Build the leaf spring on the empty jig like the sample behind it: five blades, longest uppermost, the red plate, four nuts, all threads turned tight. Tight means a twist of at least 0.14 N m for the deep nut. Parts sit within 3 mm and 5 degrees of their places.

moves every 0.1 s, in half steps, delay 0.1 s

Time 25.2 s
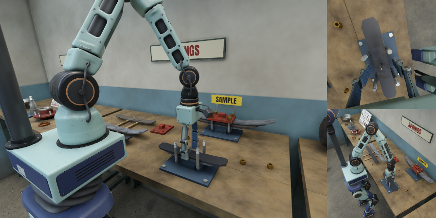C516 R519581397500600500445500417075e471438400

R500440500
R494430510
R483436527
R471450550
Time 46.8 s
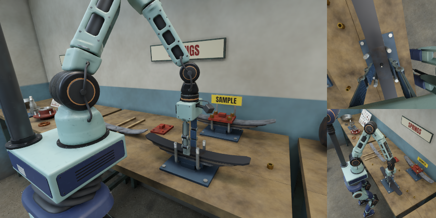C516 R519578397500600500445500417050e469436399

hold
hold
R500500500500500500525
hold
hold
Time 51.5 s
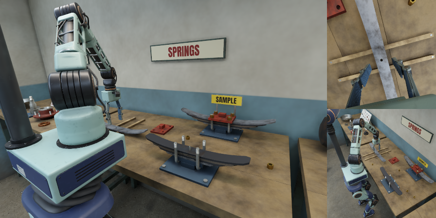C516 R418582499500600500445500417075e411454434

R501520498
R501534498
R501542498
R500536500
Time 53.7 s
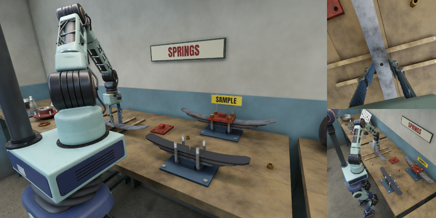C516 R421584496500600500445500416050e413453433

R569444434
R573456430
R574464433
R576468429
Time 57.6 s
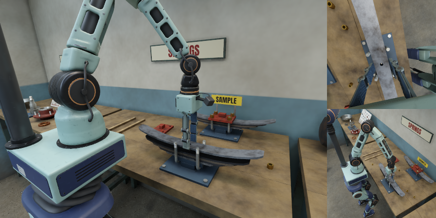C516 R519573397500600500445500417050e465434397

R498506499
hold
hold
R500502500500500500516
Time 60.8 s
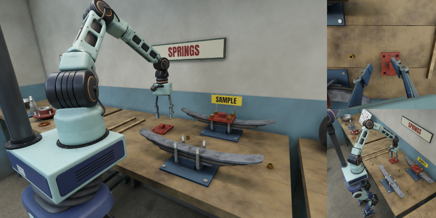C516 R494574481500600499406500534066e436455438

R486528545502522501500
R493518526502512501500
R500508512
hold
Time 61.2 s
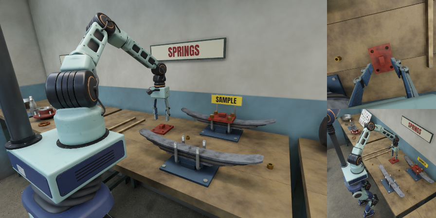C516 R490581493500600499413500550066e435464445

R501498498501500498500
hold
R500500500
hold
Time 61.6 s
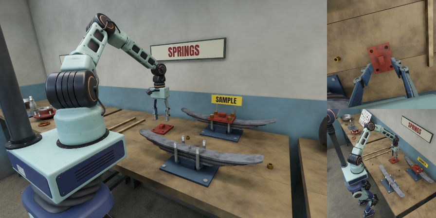C516 R490581493500600500414500550066e434463445

hold
hold
R500510500500500500474e497508505
R500522500e498516511
R500536500
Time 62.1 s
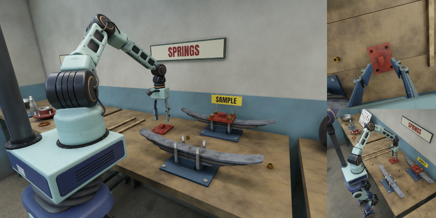C516 R490581493500600500414500550065e434464445

R500544500
R500538500
R500528500
R498514499
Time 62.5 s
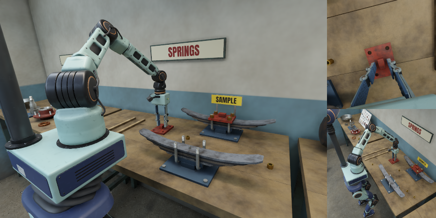C516 R490591493500600500414500550040e435469448

hold
hold
hold
R500500500500500500460
hold
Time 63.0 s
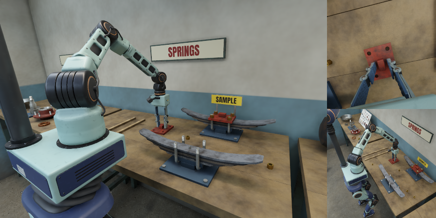C516 R490592493500600500414500550040e436469448

hold
hold
hold
hold
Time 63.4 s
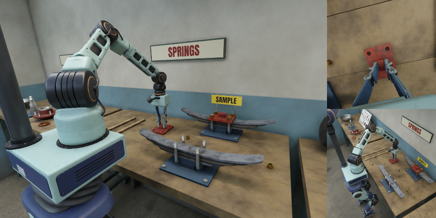C516 R490592493500600500414500550022e436469448

R500498500
R500488500
R501474498500498500500
R505444489500494500500
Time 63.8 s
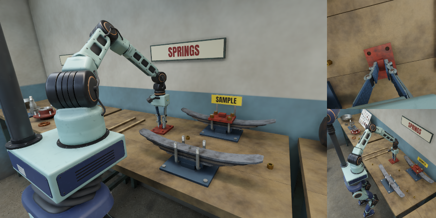C516 R490591493500600500414500550022e435469448

R511422474502488501500
R515410453502480501500e498438457
R519416434500470500500e501434449
R522430422500464500500
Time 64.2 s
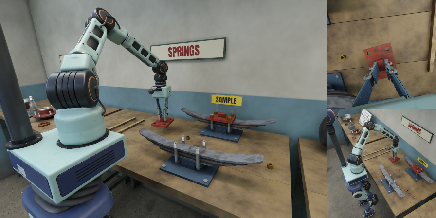C516 R493576485500600500408500539022e435459442

R527444411500462500500
R529454407500460500500
R526458408499458502500
R530462406500458500500
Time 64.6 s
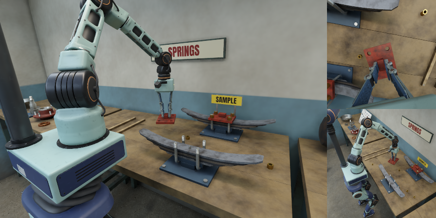C516 R498566466500600501400500510022e439445428

R529468403500458500500
R527472402498456499500e520468444
R527476402497456501500
R529478403500456500500
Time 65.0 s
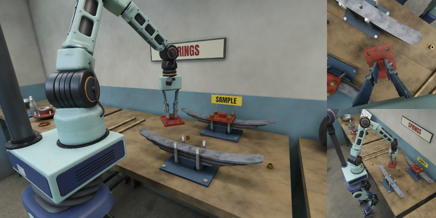C516 R505560445500600500403500476022e444436414

R532480402500456500500
R530484401500456500500
R529488403500456500500
R530490401500454500500
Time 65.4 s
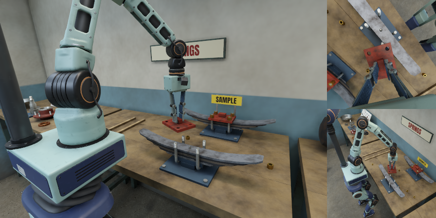C516 R512558423500600501416500446022e449430401

R528492405498456499500
R527496411498460499500
R522500426500466500500
R515504448500476500500
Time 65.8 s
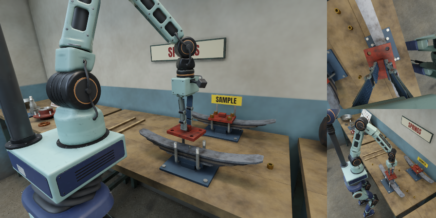C516 R518558403500600501437501422022e453428393

R508506472498486499500
R502502489
hold
R500492500
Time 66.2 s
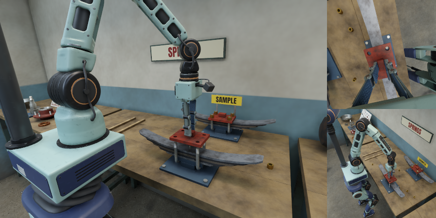C516 R519560397500600500445500417022e456429391

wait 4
R500498500
R501506498
R499510497e509510515
R498512499e510512518
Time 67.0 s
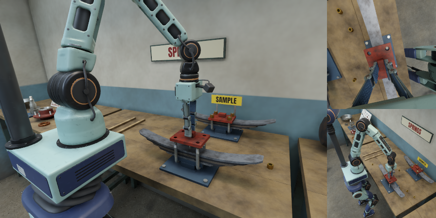C516 R520561397501600500445500417022e457429392

R498520499e517512515
R500526500500500500500e522514514
R498524499e522514511
R498514499
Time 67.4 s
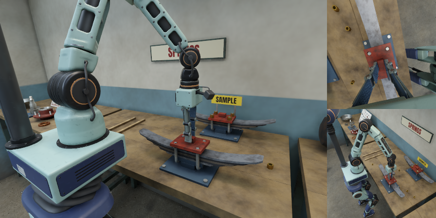C516 R519566397500600500445500417022e461432397

R498504499
hold
hold
hold
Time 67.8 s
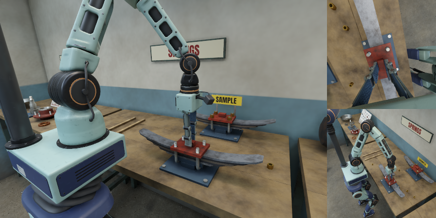C516 R519571397500600500445500417022e463433398

R498500499500500500512
R500498500
hold
hold
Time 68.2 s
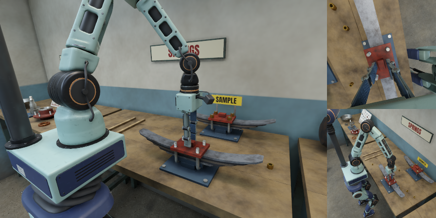C516 R520570397500600500445500417034e463433398

hold
R498500499
R500494500
R500484500
R502472508500498500500
R503462523500496500500
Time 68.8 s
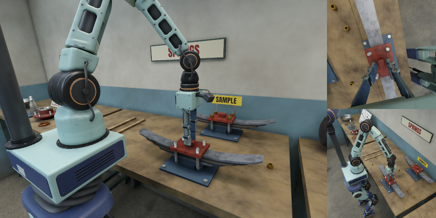C516 R519568397500600500445500417034e462432397

R506464548500492500500
R506476574500486500500
R507494591499484502500
R509508597499484502500
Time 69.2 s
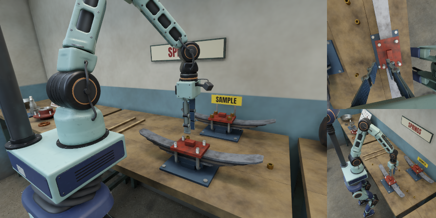C516 R521561409500600500452500412034e457431397

R509520600500482500500
R508526599503482499500e514530558
R507532596503484499500e514534558
R506538593501484498500
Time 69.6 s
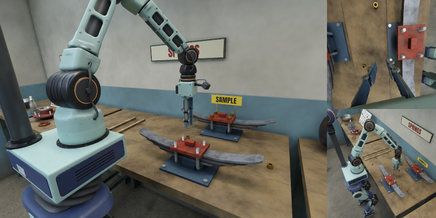C516 R522566431500600499464499407034e460437409

R508546590501484498500
R508554587503484499500
R506558574502486501500
R506562560502490501500
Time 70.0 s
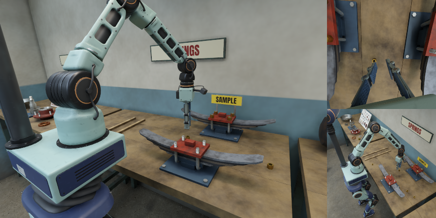C516 R524577451500600499475499403034e465446421

R505554538503494499500
R503538518
R501522506e503514511
hold
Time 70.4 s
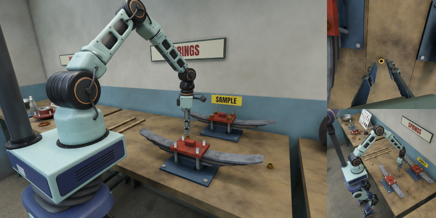C516 R525587458499600500479500402034e470455428

hold
hold
hold
hold
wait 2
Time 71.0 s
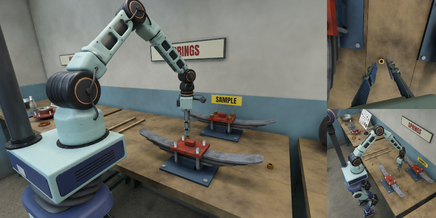C516 R525588458500600500479500402034e469456429

R502504501500514500500
R503512499500528500500
R503528499498526499500
R501540498498516499500
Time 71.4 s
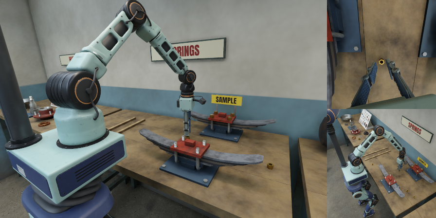C516 R525589458500600500467500406034e469457430

R500536500500508500500
R500524500
R500510500
hold
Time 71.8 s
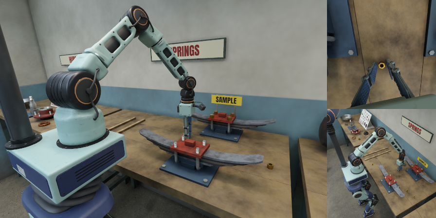C516 R525596458500600500462500408034e471462433

hold
R498502499500500500466
hold
hold
R500500500
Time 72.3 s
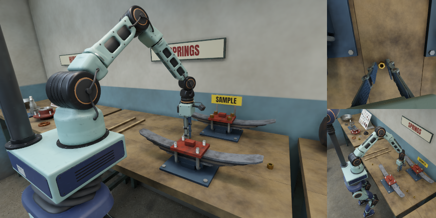C516 R525596458500600500462500408028e471462433

hold
hold
R500498500
R500488500
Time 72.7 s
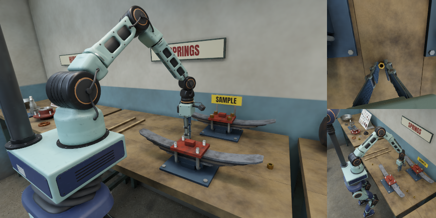C516 R525596458500600500462500408018e471462433

R501474498
R498454487500496500500
R496436476500492500500e477454472
R488428458500486500500e473444460
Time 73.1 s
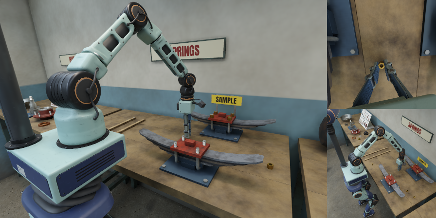C516 R525592457500600500462500407018e470458430

R484428441499480502500e474438447
R483432428499476502500e476440436
R483438421499472502500e476442432
R480448417499472502500e476448432
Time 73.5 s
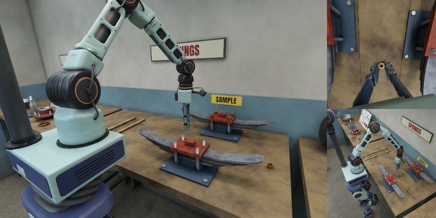C516 R522575445500600500476501403018e464444419

R478452414499472502500
R477458411499470502500
R479464412497470501500
R481474420497474501500
